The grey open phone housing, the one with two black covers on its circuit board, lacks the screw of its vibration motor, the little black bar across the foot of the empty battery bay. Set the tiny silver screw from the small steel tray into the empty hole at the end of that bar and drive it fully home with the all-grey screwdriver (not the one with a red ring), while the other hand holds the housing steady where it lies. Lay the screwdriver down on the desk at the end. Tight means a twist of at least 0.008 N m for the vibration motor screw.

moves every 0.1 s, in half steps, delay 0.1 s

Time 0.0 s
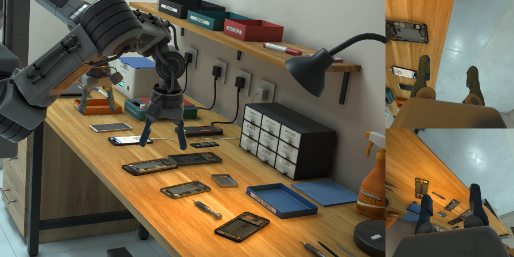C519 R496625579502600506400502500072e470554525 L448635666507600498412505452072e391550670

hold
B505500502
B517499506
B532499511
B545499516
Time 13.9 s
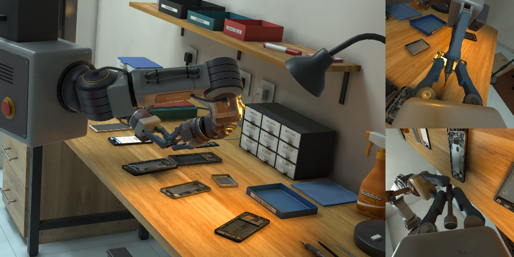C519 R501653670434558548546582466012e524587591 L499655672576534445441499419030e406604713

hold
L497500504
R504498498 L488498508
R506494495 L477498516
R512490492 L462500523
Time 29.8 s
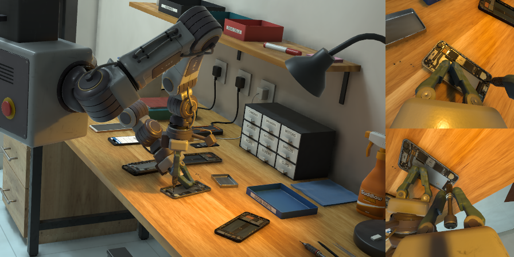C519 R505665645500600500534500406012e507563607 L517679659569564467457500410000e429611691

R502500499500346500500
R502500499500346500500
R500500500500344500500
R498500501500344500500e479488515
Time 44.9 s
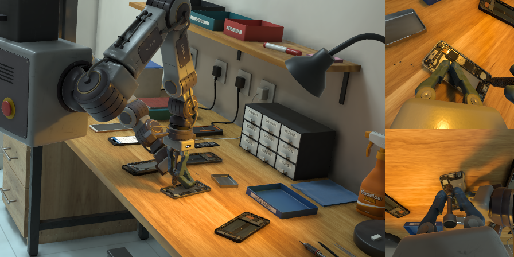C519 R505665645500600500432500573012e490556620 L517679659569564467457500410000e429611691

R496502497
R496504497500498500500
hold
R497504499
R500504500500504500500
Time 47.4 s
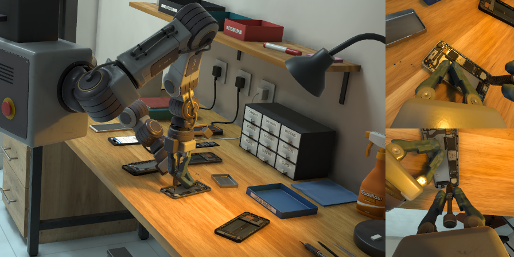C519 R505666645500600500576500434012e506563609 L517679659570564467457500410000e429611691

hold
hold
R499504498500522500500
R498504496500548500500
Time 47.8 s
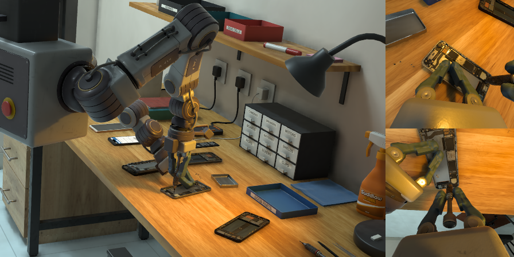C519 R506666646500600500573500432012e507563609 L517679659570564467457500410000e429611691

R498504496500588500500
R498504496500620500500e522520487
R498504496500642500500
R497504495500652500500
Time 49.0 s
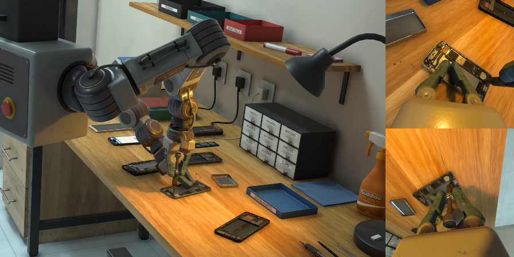C519 R505666645500600500405500470012e514570604 L517679659569564467457500410000e429611691

R499494498500480500500
R500494500500432500500e496492497
R500498500500390500500
R501500502500366500500
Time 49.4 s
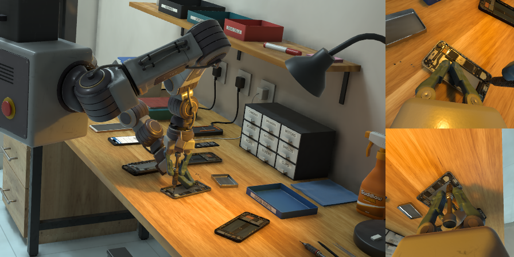C519 R505665645500600500413500450012e514569603 L517679659569564467457500410000e429611692

R500500500500354500500
R502500499500348500500
R503500501500346500500
R501500502500346500500
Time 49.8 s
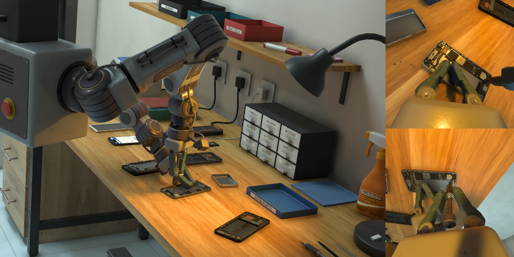C519 R505666645500600500479500402012e511566605 L517679659570564467457500410000e429611691

R501500502500346500500
R499500503500346500500
R499500503500346500500e482486513
R499500503500344500500
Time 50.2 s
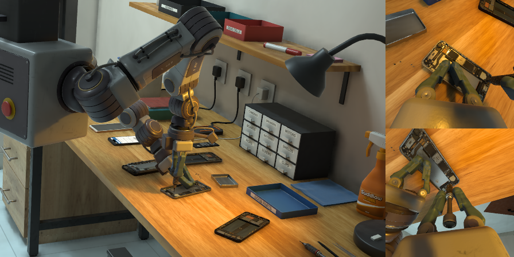C519 R505666645500600500562500421012e507563608 L517679659570564467457500410000e429611691

R498500501498344501500
R498500501500344500500
R496500502500346500500
R496500500500346500500
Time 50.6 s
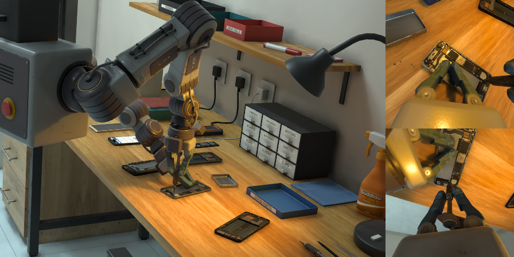C519 R505666646500600500600500497012e504561610 L517679659570564467457500410000e429611691

R496500500499346498500
R496500500500346500500e475488517
R496500497500344500500
R496500497500344500500
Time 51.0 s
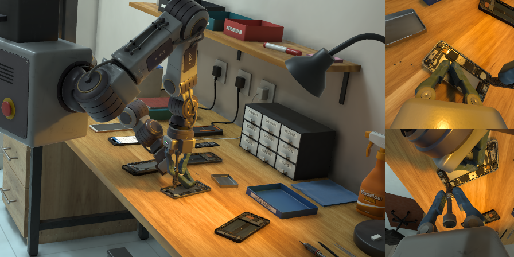C519 R505666646500600500574500567012e499559614 L517679659570564467457500410000e429611691

R496500497500344500500
R496500497500346500500
R496500497500346500500e475492517
R498500496500352500500
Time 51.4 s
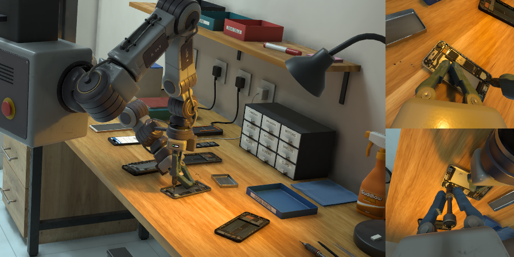C519 R504666646500600500496500600012e494557617 L517679659570564467457500410000e429611691

R498500496500380500500
R499500498500416500500
R499500498500452500500
hold
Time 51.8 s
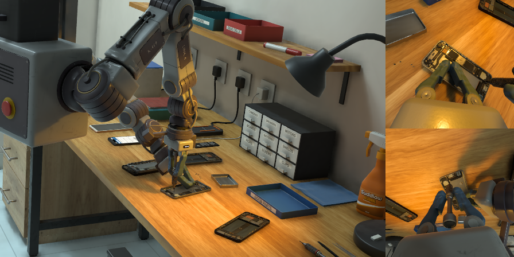C519 R504666645500600500435500576012e491556619 L517679659570564467457500410000e429611691

hold
hold
hold
hold
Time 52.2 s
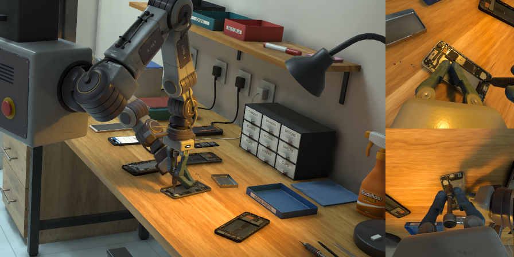C519 R504666645500600500432500574012e491556619 L517679659569564467457500410000e429611691

R497502499
R497506499500498500500
R497508499
R497508499500502500500
R498504501500522500500
R498504501500548500500
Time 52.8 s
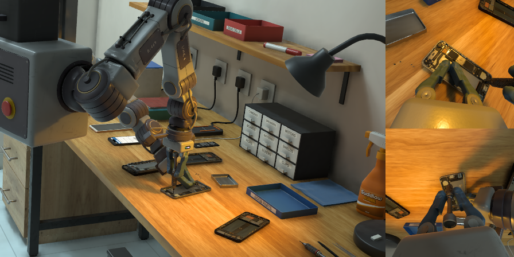C519 R504666645500600500432500574012e491557619 L517679659569564467457500410000e429611691

R498504501501586502500
R498504501501620502500
R499504503500642500500
R499504503500652500500e533512481
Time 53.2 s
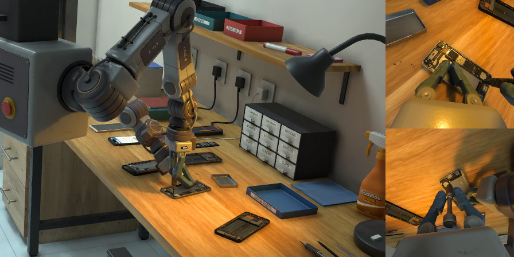C519 R504666645500600500475500597012e494557617 L517679659569564467457500410000e429611691

R501504502500656500500
R501504502500656500500
R501504502500658500500
R503504501500658500500
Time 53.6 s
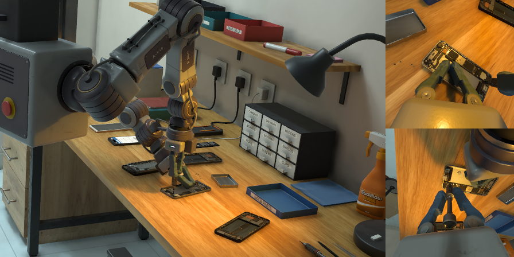C519 R505666646500600500557500582012e499559614 L517679659569564467457500410000e429611691

R502504499502658499500
R502504499502658499500e534520479
R502504499500658500500
R503504496500658500500
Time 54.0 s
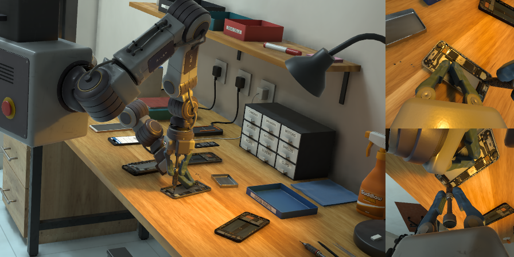C519 R505666646500600500600500508012e504561611 L517679659569564467457500410000e429611691

R503504496500658500500
R500504496500658500500
R500504496500658500500
R500504496500656500500
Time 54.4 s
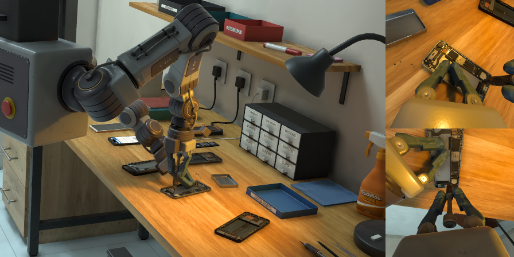C519 R506666646500600500561500421012e508564608 L517679659569564467457500410000e429611691

R500504496500658500500
R497504495500658500500
R497504495502658499500
R496504496502658499500e523526484
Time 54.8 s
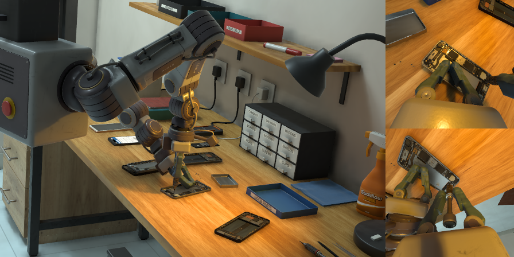C519 R506666645500600500488500401012e511567606 L517679659569564467457500410000e429611691

R496504497500658500500
R495504498500654500500
R495504498500638500500
R495504498500614500500
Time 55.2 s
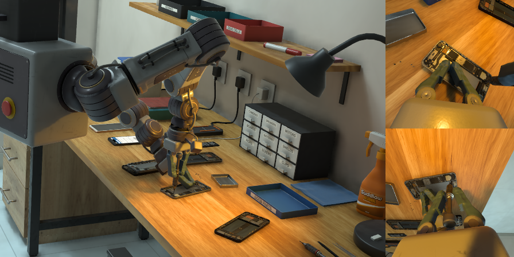C519 R505666645500600500417500445012e514570604 L517679659569564467457500410000e429611691

R497500499501576502500
R497496499501534502500
R499494498500480500500
R500494500500432500500
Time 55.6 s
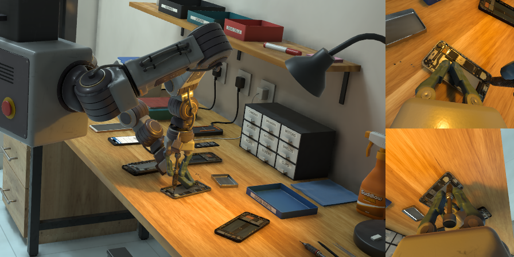C519 R505666645500600500402500481012e515571603 L517679659569564467457500410000e429611691

R500496500500390500500
R503498501500366500500
R503500501500352500500e487484509
R503500501500348500500
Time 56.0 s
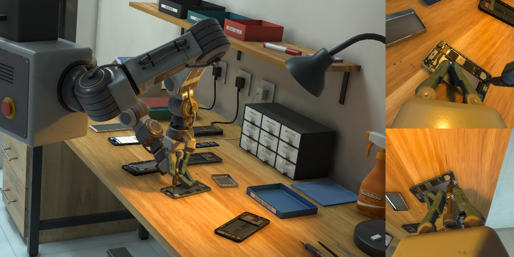C519 R505665645500600500438500421012e513568604 L517679659570564467457500410000e429611691

R501500502500346500500
R501500502500344500500
R499500503500344500500
R499500503500344500500
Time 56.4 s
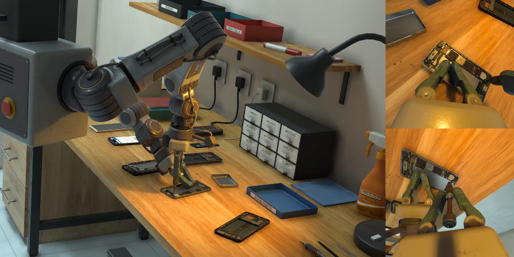C519 R506665645500600500521500402012e510565606 L517679659570564467457500410000e429611691

R497500504500344500500e480484514
R496500502500344500500
R496500502500344500500
R496500502500344500500
